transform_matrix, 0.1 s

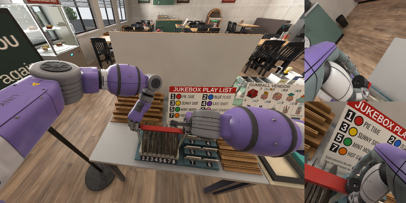R 426 -121 215, 1 1 -100, 98 -20 0, 24, tips 9 28 124, 24 65 126, 4 68 126, -13 61 122. L 428 113 215, -1 -1 -100, 88 -48 0, 23, tips 23 -27 124, 20 -68 125, 3 -62 125, -12 -60 122. Base. Head 6 42. Camera 143 9 637, 73 8 -67, 11 -99 0
right matrix: 0.201 0.980 0.006 0.426 0.980 -0.201 0.006 -0.121 0.007 0.005 -1.000 0.215; gripper: 0.024; thumb: 0.009 0.028 0.124; index: 0.024 0.065 0.126; middle: 0.004 0.068 0.126; ring: -0.013 0.061 0.122
left matrix: 0.480 0.877 -0.007 0.428 0.877 -0.480 -0.005 0.113 -0.008 -0.003 -1.000 0.215; gripper: 0.023; thumb: 0.023 -0.027 0.124; index: 0.020 -0.068 0.125; middle: 0.003 -0.062 0.125; ring: -0.012 -0.060 0.122
base: 0.000 0.000 0.000
head: 0.107 0.739

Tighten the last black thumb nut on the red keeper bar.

right matrix: 0.106 0.994 -0.002 0.426 0.994 -0.106 -0.003 -0.124 -0.004 -0.001 -1.000 0.215; gripper: 0.026; thumb: 0.008 0.027 0.124; index: 0.024 0.066 0.125; middle: 0.004 0.070 0.126; ring: -0.013 0.063 0.122
left matrix: 0.393 0.919 0.001 0.429 0.919 -0.393 0.004 0.114 0.004 0.000 -1.000 0.215; gripper: 0.026; thumb: 0.023 -0.026 0.124; index: 0.020 -0.070 0.125; middle: 0.003 -0.064 0.125; ring: -0.012 -0.062 0.122
head: 0.106 0.738
